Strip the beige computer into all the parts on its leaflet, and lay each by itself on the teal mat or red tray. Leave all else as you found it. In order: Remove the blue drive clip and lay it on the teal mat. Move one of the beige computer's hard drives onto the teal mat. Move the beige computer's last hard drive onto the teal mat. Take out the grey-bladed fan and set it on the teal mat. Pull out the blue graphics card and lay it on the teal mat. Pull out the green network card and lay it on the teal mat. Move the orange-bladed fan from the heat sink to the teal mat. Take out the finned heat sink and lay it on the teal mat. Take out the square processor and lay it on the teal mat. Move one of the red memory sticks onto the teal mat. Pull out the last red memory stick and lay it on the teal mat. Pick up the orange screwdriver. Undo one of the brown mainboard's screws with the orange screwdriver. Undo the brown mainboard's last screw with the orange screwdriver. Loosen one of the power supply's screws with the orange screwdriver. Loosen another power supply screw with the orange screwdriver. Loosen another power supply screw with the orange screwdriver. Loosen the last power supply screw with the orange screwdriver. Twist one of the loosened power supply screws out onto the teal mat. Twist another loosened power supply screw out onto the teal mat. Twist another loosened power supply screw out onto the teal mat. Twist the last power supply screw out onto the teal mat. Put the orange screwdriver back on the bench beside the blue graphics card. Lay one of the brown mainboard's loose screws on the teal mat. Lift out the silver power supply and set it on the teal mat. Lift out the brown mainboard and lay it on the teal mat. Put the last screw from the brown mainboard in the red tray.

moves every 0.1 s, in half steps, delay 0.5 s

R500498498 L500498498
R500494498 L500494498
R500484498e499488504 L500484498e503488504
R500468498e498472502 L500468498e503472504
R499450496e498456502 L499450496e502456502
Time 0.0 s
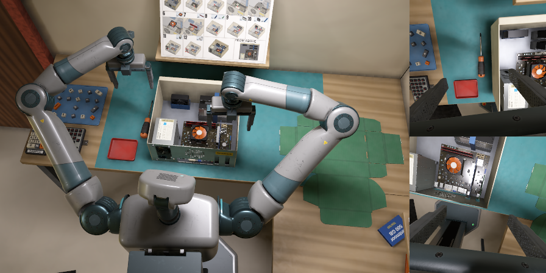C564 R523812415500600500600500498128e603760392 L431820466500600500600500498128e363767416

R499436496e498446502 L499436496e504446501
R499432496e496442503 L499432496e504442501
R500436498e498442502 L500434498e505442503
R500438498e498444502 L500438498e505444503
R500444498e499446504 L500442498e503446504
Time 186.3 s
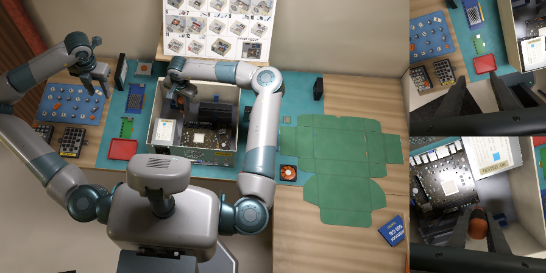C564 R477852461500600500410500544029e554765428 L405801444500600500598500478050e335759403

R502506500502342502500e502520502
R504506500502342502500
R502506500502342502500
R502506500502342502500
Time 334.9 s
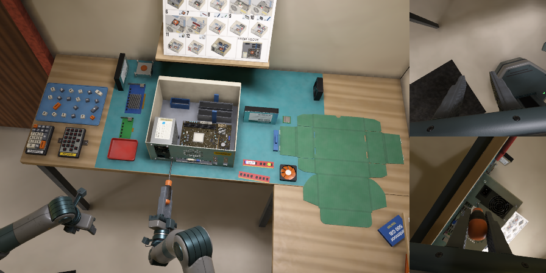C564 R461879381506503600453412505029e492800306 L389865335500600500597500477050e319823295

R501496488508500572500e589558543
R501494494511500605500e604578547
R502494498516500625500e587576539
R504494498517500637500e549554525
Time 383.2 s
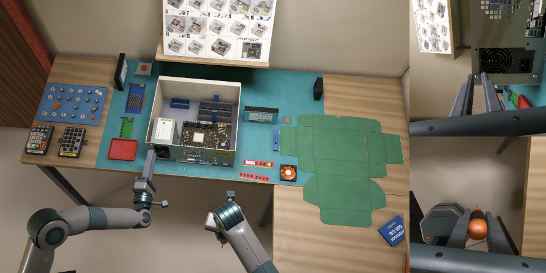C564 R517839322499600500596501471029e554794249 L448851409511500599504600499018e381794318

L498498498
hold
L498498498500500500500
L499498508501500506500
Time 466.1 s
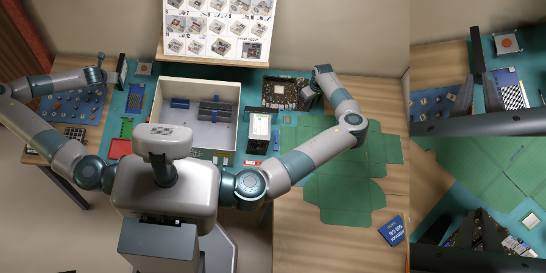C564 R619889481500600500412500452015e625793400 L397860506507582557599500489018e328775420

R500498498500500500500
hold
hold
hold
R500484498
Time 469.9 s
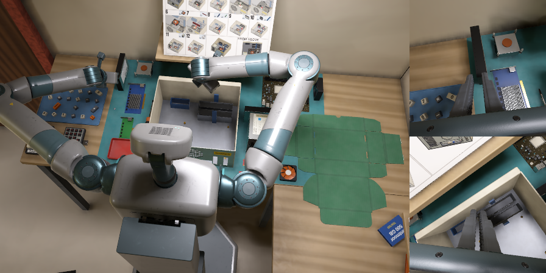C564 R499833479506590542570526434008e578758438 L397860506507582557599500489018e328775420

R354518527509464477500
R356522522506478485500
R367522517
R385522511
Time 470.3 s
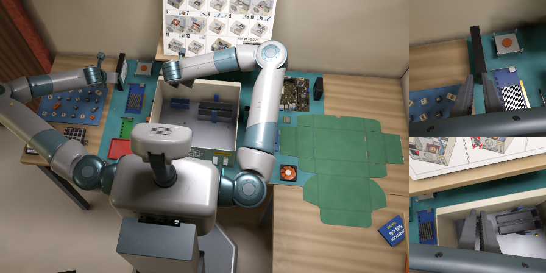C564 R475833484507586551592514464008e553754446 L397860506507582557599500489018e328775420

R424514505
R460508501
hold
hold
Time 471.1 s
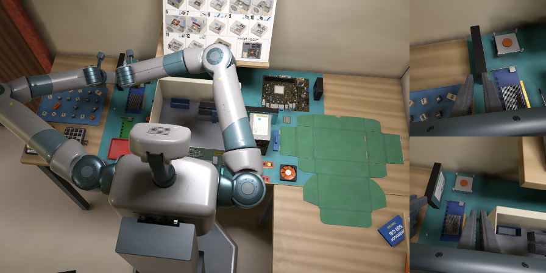C564 R437839490508582557599499488008e514759447 L397860506507582557599500489018e328774421

R506498497
hold
hold
R504496498
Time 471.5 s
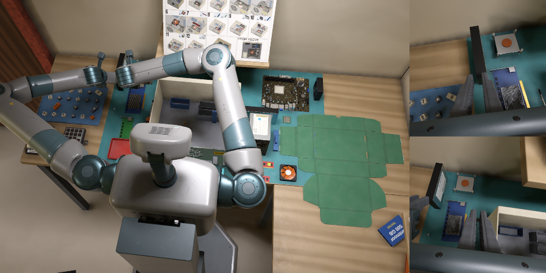C564 R437839491507582557599499488008e513759447 L397860506507582557599500489018e328774421

hold
hold
B497500500
B489500500
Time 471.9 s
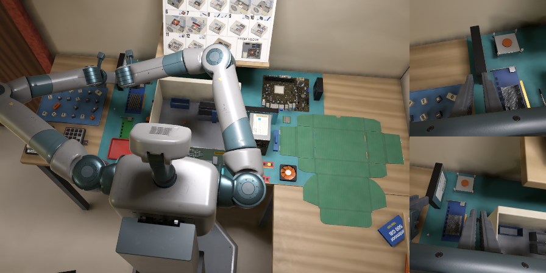C564 R437839490507582557599499488008e514759447 L397860506507582557599500489018e328774420

B477500500
B464500500
B453500499
R501494490 B445500499
B440501500
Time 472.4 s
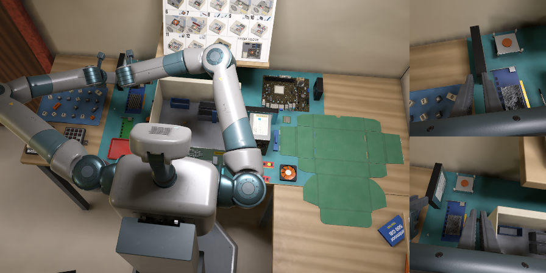C564 R437839490507582557599499488008e514759446 L397860506507582557599500489018e328774420

B436501500
B435500499
B436500499
B440501500
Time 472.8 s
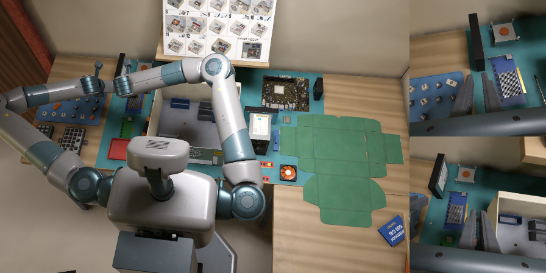C564 R436839477507582557599499488008e512759433 L395860492507582557599500489018e326774406

B446501500
B455500500
B465500500
B477500500
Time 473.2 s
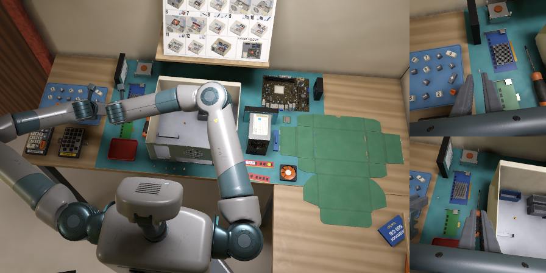C564 R432839450508582557599499488008e509759406 L392860465507582557599500488018e323774380

B489500500
hold
hold
hold
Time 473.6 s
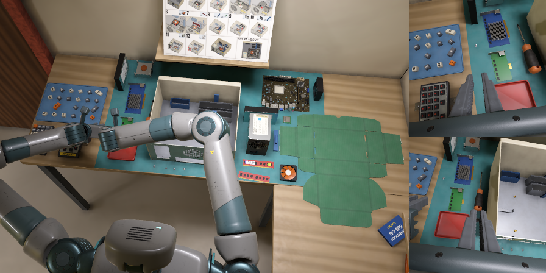C564 R430838426508582557599499488008e506759383 L389860441507582557599500488018e321775357

hold
hold
hold
hold
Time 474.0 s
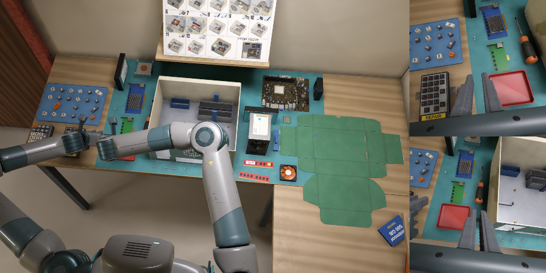C564 R429839420507582557599499488008e506760376 L389860435507582557599500488018e320775351

hold
R507530491
R514564484
R518600480 L502496496
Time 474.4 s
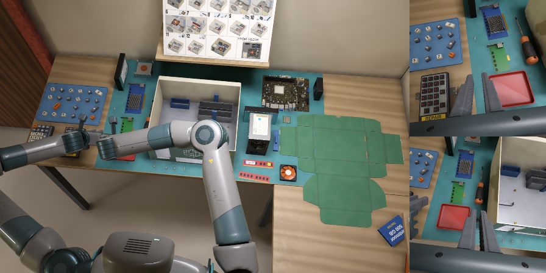C564 R429839420507582557599499488008e506759376 L389860435507582557599500488018e320774351

R518622482
R513636488
R504642498
R495640507
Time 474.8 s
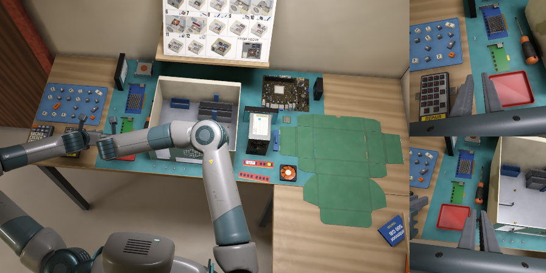C564 R429840420507582557599499488008e506760377 L389860436507582557599500488018e320774351

R487632514500498502500
R489610511e485600496
R493584509e493596495
R498558502e504576496
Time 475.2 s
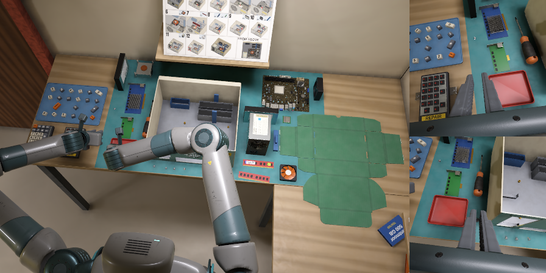C564 R431857418508582557599499488008e505770378 L389860435507582557599500488018e320774351

R502540500
R502522498
R502510500
hold
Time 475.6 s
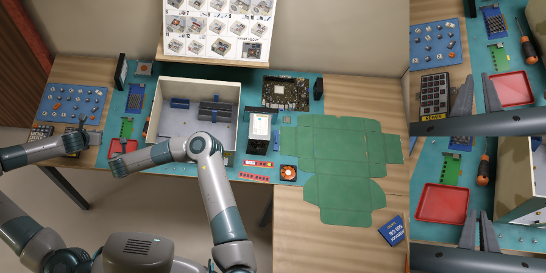C564 R430879420507582557599499488008e501785378 L389860436507582557599500488018e320774351

R502500498
hold
hold
R502500498500500500510
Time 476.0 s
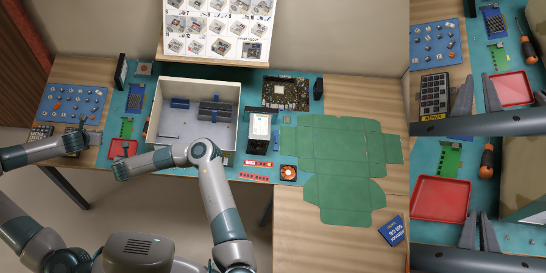C564 R430887420507582557599500489008e502795378 L389860436507582557599500488018e320774351

hold
hold
hold
hold
hold
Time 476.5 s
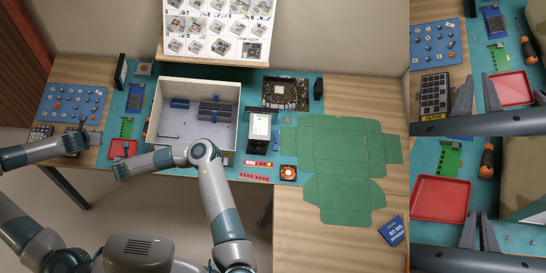C564 R430887421507582557599500489008e502795378 L389860435507582557599500488018e320774351

R502464498500500500532
R502430498
R502392498
R502374498
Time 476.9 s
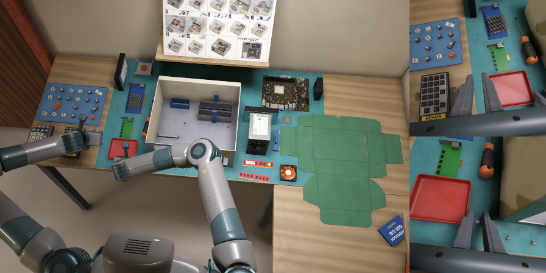C564 R430888421507582557599500489018e502795378 L389860436507582557599500488018e320774351

R502374498
R502390498
R502424498
hold
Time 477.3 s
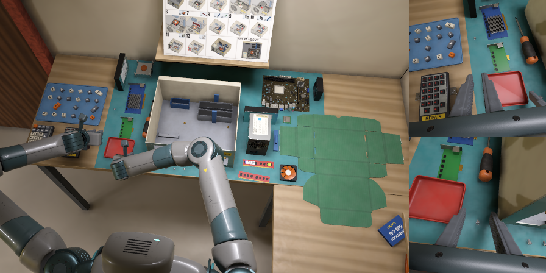C564 R430882421507582557599500489050e502793378 L389860436507582557599500488018e320774351

hold
hold
R502496498
hold
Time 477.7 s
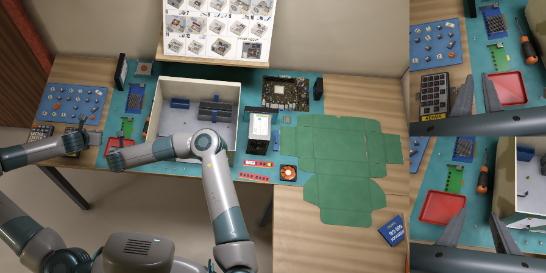C564 R430863420506582557599500489050e505780379 L389860435507582557599500488018e320774351

R502492498
R502464498
R504430498
R511396493
R525378487
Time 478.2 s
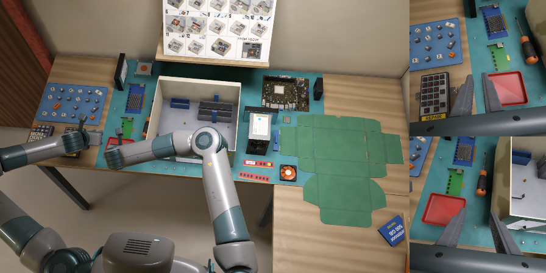C564 R430860421507582557599500489050e505777379 L389860436507582557599500488018e320774351

R550378480
R577390471500502500500
R602414462495508507500
R620438456489518511500
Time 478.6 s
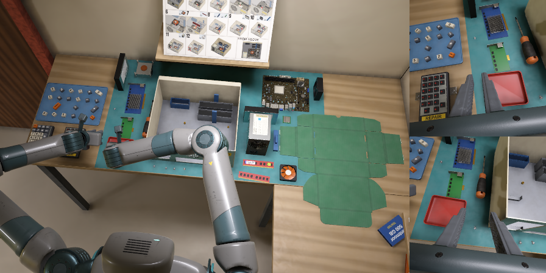C564 R430854421507582557599500489050e506774379 L389860436507582557599500488018e320774351

R633462452486526516500
R637478450482530518500
R641492447482532520500
R641498447480534520500
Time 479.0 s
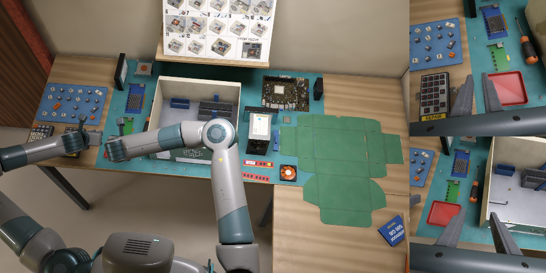C564 R437836418507582557599500488050e514761378 L389860435507582557599500488018e320774351

R643504447480536518500
R643508449480536518500
R643512449480536516500
R643516449480536516500
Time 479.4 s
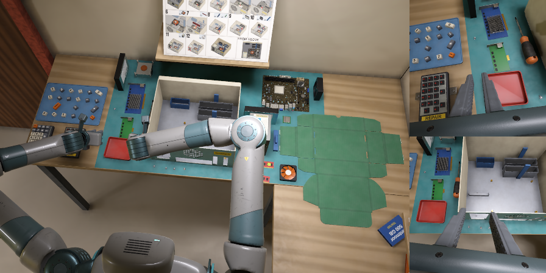C564 R457830411506586550597508476050e534756377 L389860436507582557599500488018e320774351

R643516451478538515500
R641514451478538515500
R642514453479538512500
R642512453479538511500
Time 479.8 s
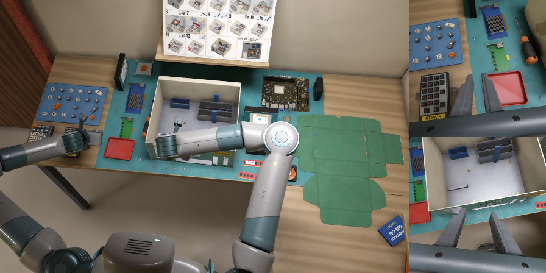C564 R479830403504591541589515457050e557758373 L389860435507582557599500488018e320775350

R642510455479538511500e616520408
R642506455479538509500
R644504455479538509500
R644500455479538507500
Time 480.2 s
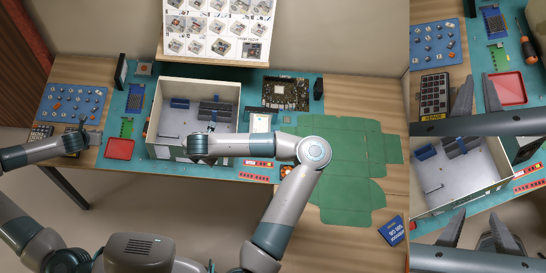C564 R501832396503596529577516439050e580762363 L389860435507582557599500488018e319775350

R642496457479538507500
R642492457480536504500e576512394
R640488457482534504500e566508396
R638484458484528502500
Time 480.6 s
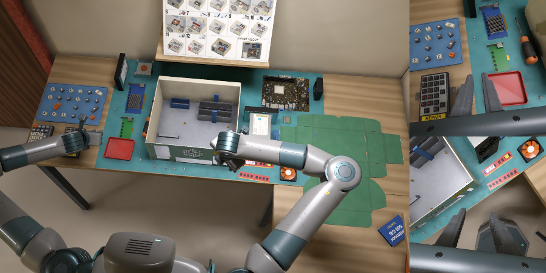C564 R523834389502598518562513423050e600766349 L389860435507582557599500488018e319774350

R626482461488520501500
R607482467
R572486477
R539492487
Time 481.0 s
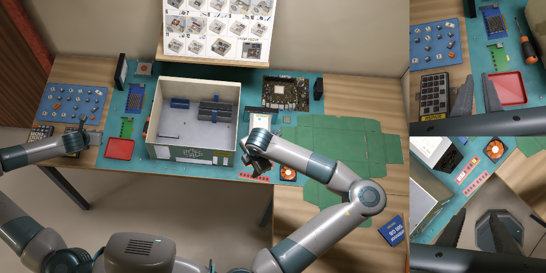C564 R546834383501600506545505411050e614769332 L389860435507582557599500488018e319774350

hold
R504498498
hold
hold
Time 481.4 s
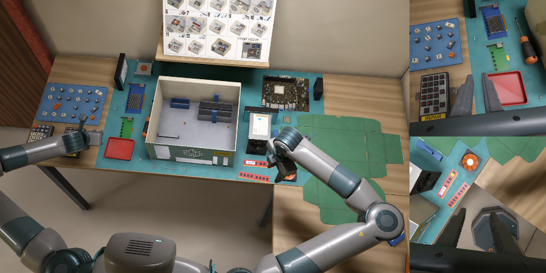C564 R565831377499600500535501406050e623771316 L389860435507582557599500488018e319775350

hold
hold
hold
R498500498
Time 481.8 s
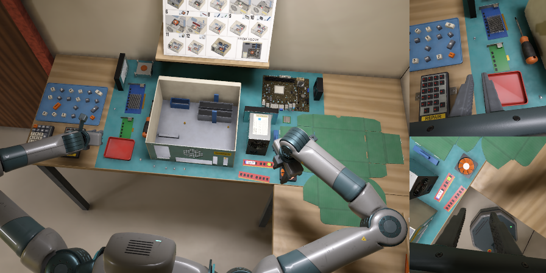C564 R568831376500600500535500406050e624771312 L389860436507582557599500488018e320775350

hold
hold
hold
hold
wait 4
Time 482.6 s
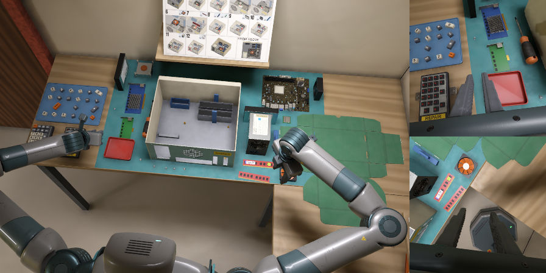C564 R568831376500600500535500406050e624771313 L389860435507582557599500488018e320775350

hold
hold
hold
hold
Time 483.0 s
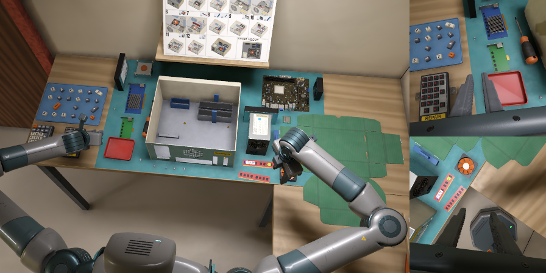C564 R568831376500600500535500406050e624771313 L389860435507582557599500488018e320775350

hold
hold
hold
hold
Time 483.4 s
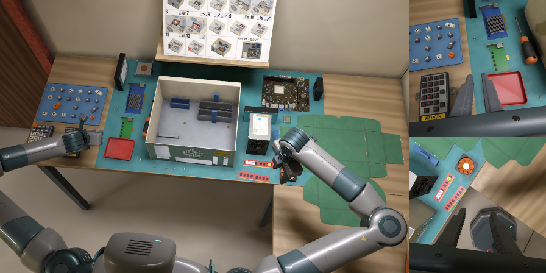C564 R568831376500600500535500406050e624771313 L389860435507582557599500488018e320775350

done
